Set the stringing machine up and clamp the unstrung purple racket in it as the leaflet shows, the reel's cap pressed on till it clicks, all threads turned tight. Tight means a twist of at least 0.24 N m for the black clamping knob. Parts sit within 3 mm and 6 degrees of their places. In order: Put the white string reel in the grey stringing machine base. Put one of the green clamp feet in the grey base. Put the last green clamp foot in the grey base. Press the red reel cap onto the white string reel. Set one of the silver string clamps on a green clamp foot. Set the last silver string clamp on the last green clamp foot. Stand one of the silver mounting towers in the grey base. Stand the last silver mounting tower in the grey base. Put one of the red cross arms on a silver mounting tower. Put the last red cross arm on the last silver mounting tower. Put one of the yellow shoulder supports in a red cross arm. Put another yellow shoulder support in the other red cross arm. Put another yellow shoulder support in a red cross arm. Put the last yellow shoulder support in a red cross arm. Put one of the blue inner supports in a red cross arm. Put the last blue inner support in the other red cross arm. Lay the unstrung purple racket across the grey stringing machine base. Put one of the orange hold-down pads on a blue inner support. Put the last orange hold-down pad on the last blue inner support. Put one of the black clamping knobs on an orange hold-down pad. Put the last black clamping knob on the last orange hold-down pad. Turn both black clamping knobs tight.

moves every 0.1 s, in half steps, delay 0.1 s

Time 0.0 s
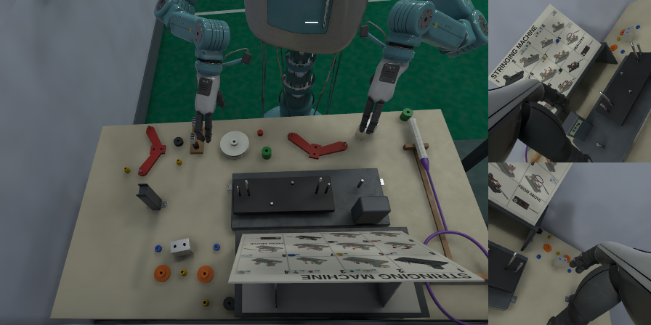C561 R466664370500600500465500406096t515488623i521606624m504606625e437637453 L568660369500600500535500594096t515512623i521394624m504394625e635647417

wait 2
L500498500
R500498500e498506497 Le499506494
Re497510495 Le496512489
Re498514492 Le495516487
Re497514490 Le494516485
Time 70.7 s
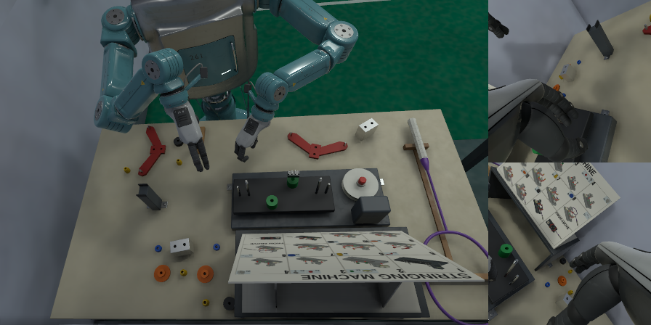C561 R457664349500600500529500404096t515488623i521606624m504606625e394662379 L485702369498600500562501578030t515476624i524431625m507431626e558660433

L425514542500540500500e471504477
L423512543500538500500
L423514543500538500500
L425514542500540500500
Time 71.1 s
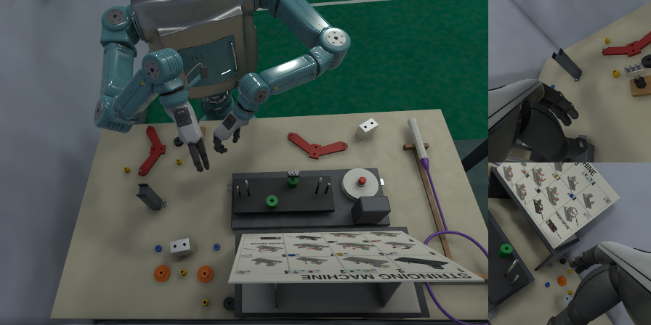C561 R457664349500600500529500404096t515488623i521606624m504606625e394662379 L469705378499600500582501557030t515476624i524431625m507431626e552661429

L425514542500540500500
L423514543500538500500
L423514543500538500500
L425514542500540500500
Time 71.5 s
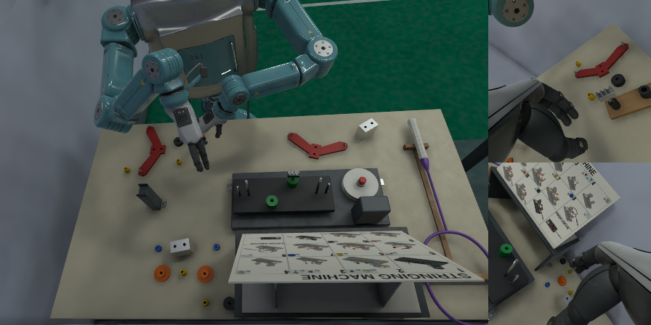C561 R457664349500600500529500404096t515488623i521606624m504606625e394662379 L452708387499600500595501532030t515476624i524431625m507431626e543664423

L425514542500540500500
L430514539499536498500
L439512534499530498500
L463506521500518500500
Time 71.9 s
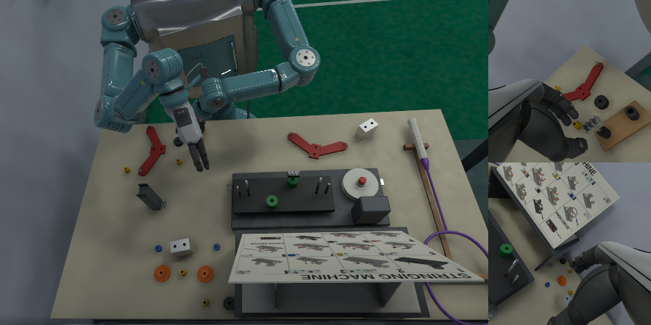C561 R457664349500600500529500404096t515488623i521606624m504606625e394662379 L437711395500600500600500504030t515476624i524431625m507431626e530667418

L488502507
hold
hold
hold
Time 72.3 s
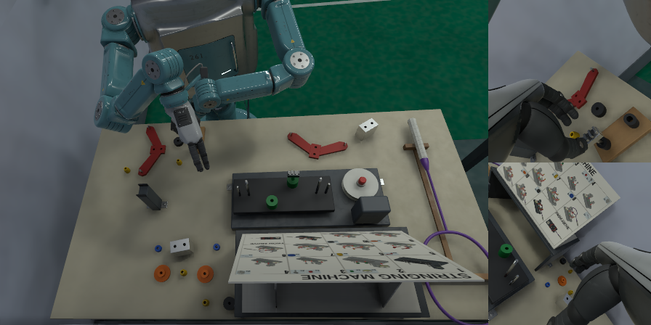C561 R457664349500600500529500404096t515488623i521606624m504606625e394662379 L434711397500600500600500499030t515476624i524431625m507431626e526667417

L500520500500502500500t500498500i500501500m500501500
L500540500t501493499i500503499m500504499e497514504
L500548500t500498500i500501500m500501500
L500544500t500494499i500503499m500503499
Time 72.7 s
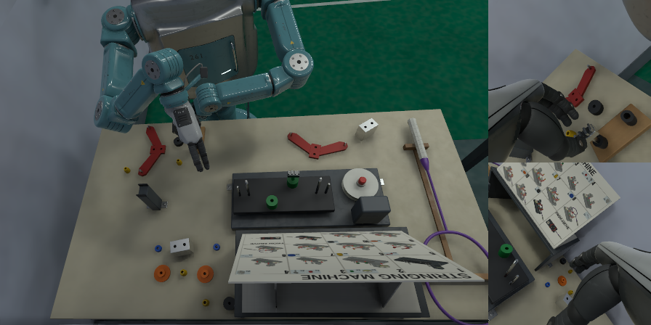C561 R457664349500600500529500404096t515488623i521606624m504606625e394662379 L434717397500600500600500498025t515472624i524432625m507433625e526669418

L500538500t500501500i500501500m500499500
L500530500t500498500m500502500
L500516500500502500500t500503501m500499501
hold
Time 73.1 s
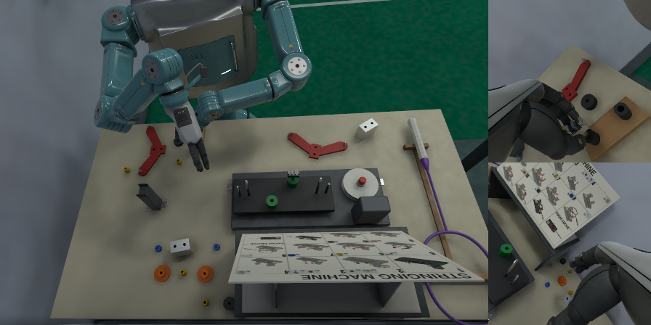C561 R457664349500600500529500404096t515488623i521606624m504606625e394662379 L434724397500600500600500498022t515471624i524434625m507434625e525673419

Lm500499500
Lt500498500i500501500m500504499
Lt500495500i500507501m500506500
Lt500495500i500509500
Lt500496500i500505500m500505500
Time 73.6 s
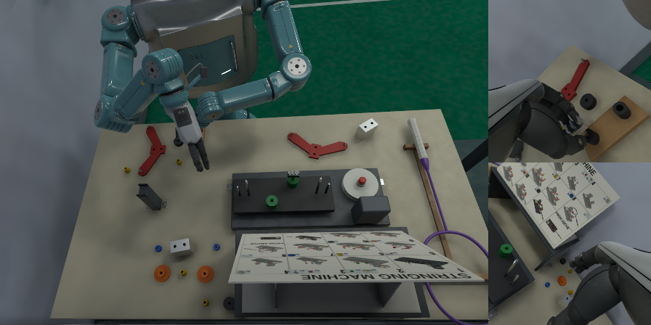C561 R457664349500600500529500404096t515488623i521606624m504606625e394662379 L434724397500600500600500497020t515471624i524435625m507436625e525673419

Lt500496500i500504500m500505500
Lt500494498i499503499m500503498
Lt501483494i498509497m499507496
Lt503474490i497513495m499511494
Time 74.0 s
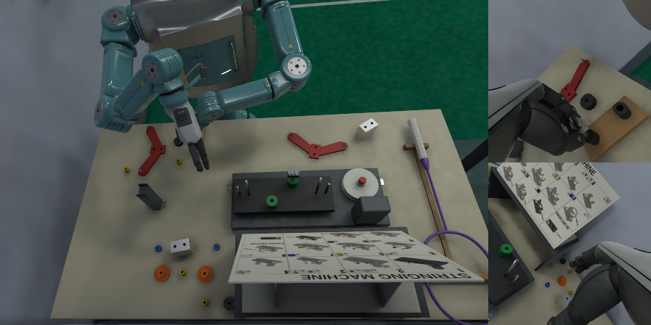C561 R457664349500600500529500404096t515488623i521606624m504606625e394662379 L434724397500600500600500498013t515469625i524441626m507441626e525673419

Lt503477491i498511495m499510495
Lt503477491i498513495m499511495
hold
hold
L500464500500496500500
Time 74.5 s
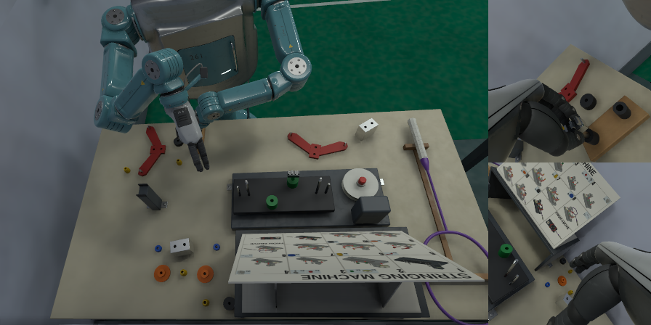C561 R457664349500600500529500404096t515488623i521606624m504606625e394662379 L434724397500600500600500498010t515466624i524441625m506441625e525673419

L505432497500490500500t502479492i498512496
L529428486500478500500m500510496
L555446476500468500500t502480493
L574464468500462500500i498511496
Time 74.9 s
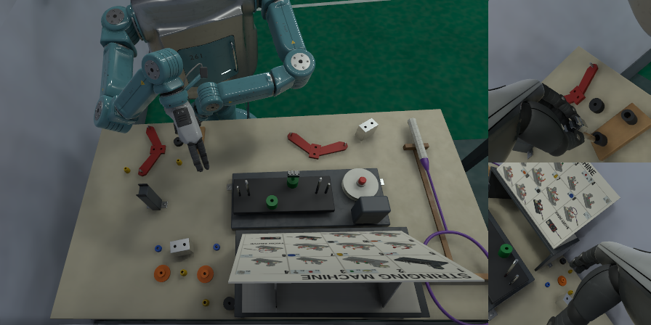C561 R457664349500600500529500404096t515488623i521606624m504606625e394662379 L437714396500600500600500506010t515466624i524441626m506441625e528668418

L581474464500460500500t502481493m499510496e568478524
L582482463502460499500t502482493i498510496m499509496e566480527
L584482462500460500500t502482494e560482528
L582482458500462500500t502483494
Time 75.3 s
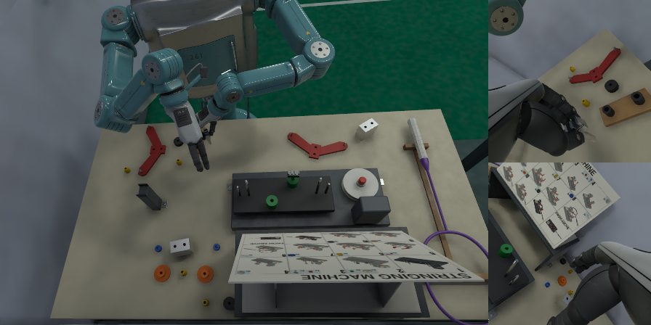C561 R457664349500600500529500404096t515488623i521606624m504606625e394662379 L453708389500600500594500534011t515467624i524441625m507441625e542664423

L578482456500462500500
L577482452500460500500t502482494
L574480447500460500500
L570480440500460500500
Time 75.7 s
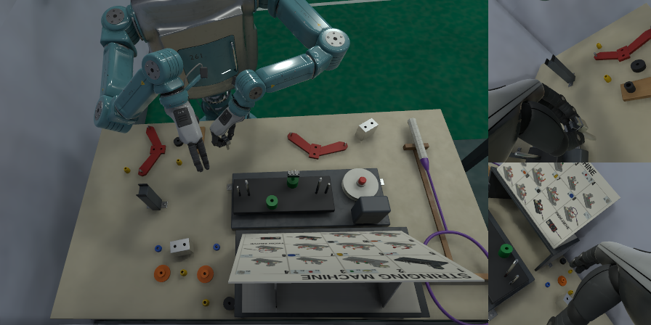C561 R457664349500600500529500404096t515488623i521606624m504606625e394662379 L470704380500600500581500559011t515467624i524441625m507441625e552661429

L563482437501460497500
L559482433501460497500
L554480428500462500500e495480491
L551480423498462501500e488478486
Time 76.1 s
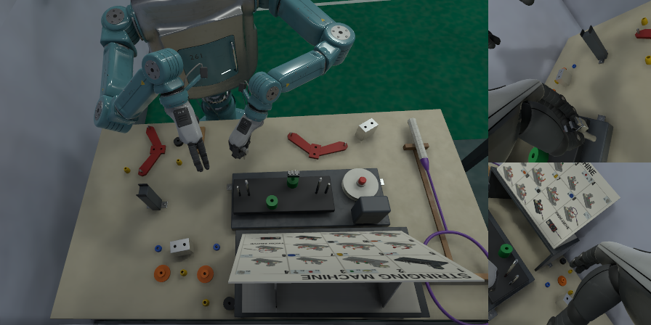C561 R457664349500600500529500404096t515488623i521606624m504606625e394662379 L484700366500600501560499580011t515467624i524442625m507441625e555659430

L545482420499460498500
L540482420499460498500
L539482418499460498500
L541482417497460499500
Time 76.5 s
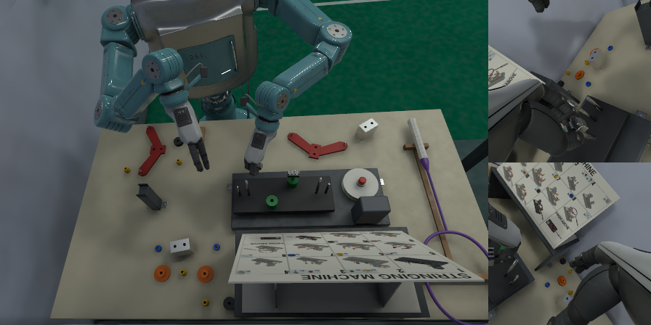C561 R457664349500600500529500404096t515488623i521606624m504606625e394662379 L494696350500600501535499594011t515467624i524442625m507441625e551655426

L538486421497460499500
L528506436499464498500
L519526453499470498500
L511524475497482499500
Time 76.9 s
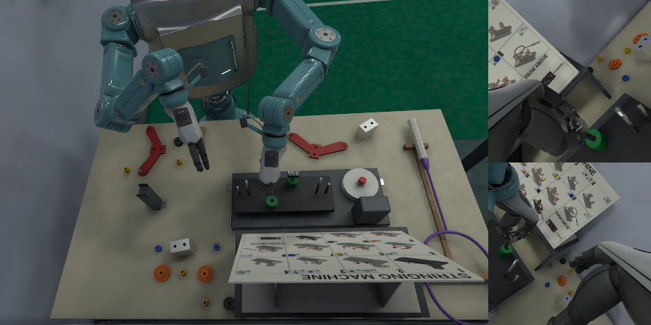C561 R457664349500600500529500404096t515488623i521606624m504606625e394662379 L502695333500600501504499600011t515467624i524442625m507441625e539653419

hold
L500502500
L498502501500500500500
hold
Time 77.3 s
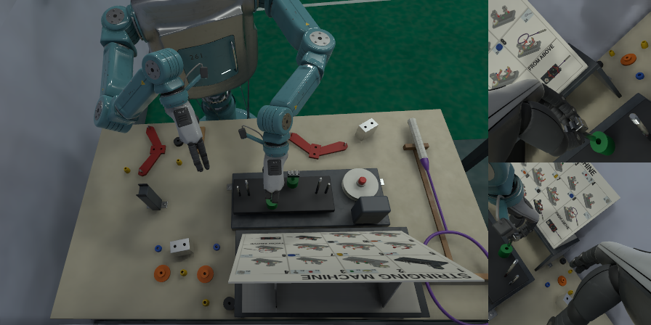C561 R457664350500600500529500404096t515488623i521606624m504606625e394662379 L503697331500600500499500600011t515467624i524442625m507441625e538654419

L498506501
L500518500501498497500
L500524500
L500520500
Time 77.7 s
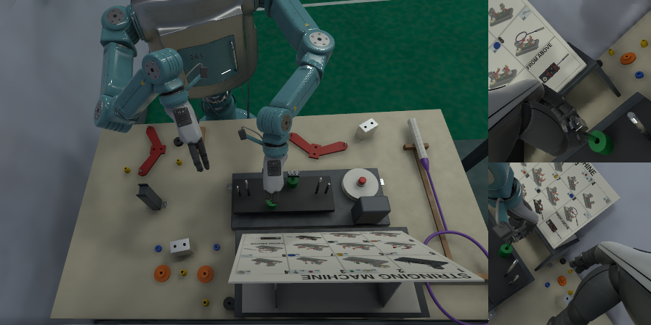C561 R457664349500600500529500404096t515488623i521606624m504606625e394662379 L503699331501600500498500600011t515467624i524442625m507441625e538655419

L498512501e499498498
L500510500
L500506500500498500500
Lt503482493i499509497
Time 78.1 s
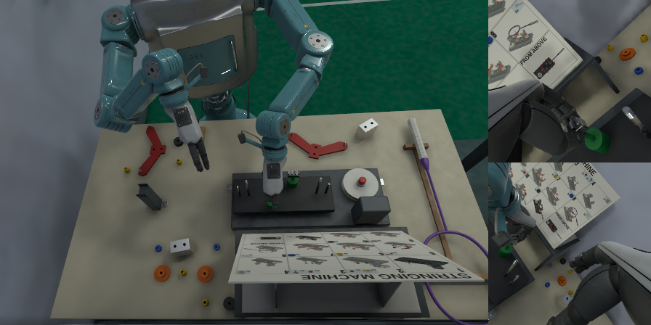C561 R457664349500600500529500404096t515488623i521606624m504606625e394662379 L503702331501600500498500600011t515467624i524442625m507441625e538655419

hold
hold
L500508500
L500518500t503480493i498510496m498509496
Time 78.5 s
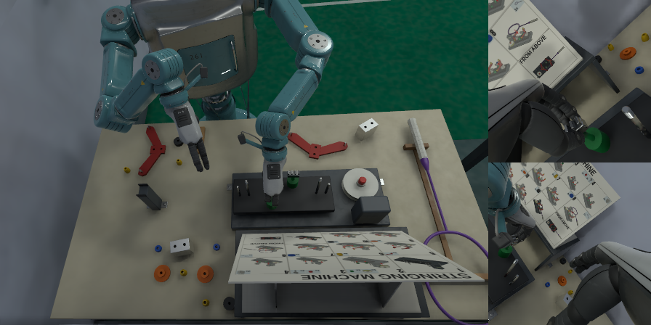C561 R457664349500600500529500404096t515488623i521606624m504606625e394662379 L503703331501600500497500600011t516467624i524441625m507441625e538655419

L500522500m498510496
L500520500t502485495i498508497m499507497
L500512500t501495498i499503499m501502499
Lt500501500i500499500m501499500
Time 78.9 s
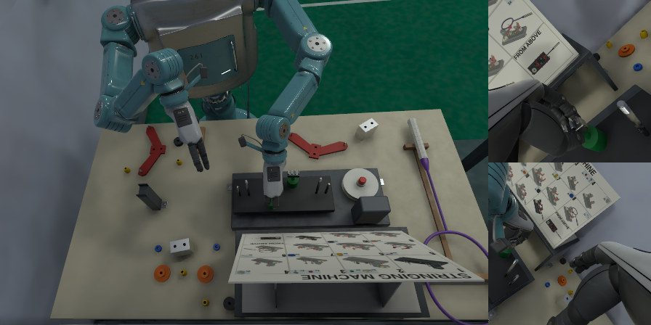C561 R457664349500600500529500404096t515488623i521606624m504606625e394662379 L503707331501600501497500600011t516467624i524441625m506441625e537658419

Lt500501500i500499500m501498500
Lt500501500i500498500m500498500
Lt500502500i500497500m500497500
Lt500504500i500496500m500496500
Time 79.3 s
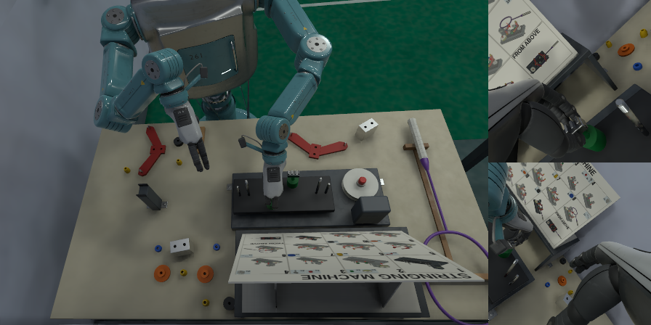C561 R457664349500600500529500404096t515488623i521606624m504606625e394662379 L503707331501600500497500600015t515469624i524439625m507439625e537658419

Lt500503500i500496500
Lt500501500i500497500m500497500
hold
hold
